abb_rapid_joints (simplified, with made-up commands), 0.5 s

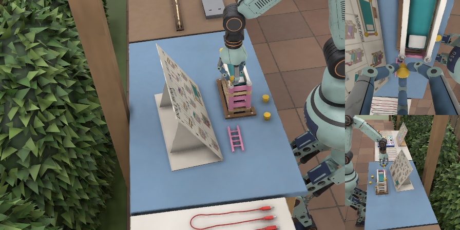R joints 9 -3 123 2 49 -165, 332 -52 201, 1 0 -100, -90 43 -1, 21, tips 0 -17 146, 16 9 146, -17 10 146. Torso joints 196. Base. Camera 548 1048 1164, 1 -70 -71, -99 8 -10
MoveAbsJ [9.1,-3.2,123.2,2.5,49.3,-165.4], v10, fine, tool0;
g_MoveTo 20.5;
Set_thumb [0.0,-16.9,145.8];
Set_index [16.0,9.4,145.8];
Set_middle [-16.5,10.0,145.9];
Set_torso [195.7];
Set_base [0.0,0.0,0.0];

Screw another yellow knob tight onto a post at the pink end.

MoveAbsJ [11.0,-1.5,122.6,2.4,48.4,-170.0], v40, fine, tool0;
g_MoveTo 5.8;
Set_thumb [0.0,-6.1,140.9];
Set_index [1.0,2.0,137.8];
Set_middle [-0.7,2.5,137.9];
Set_base [0.1,0.0,0.0];
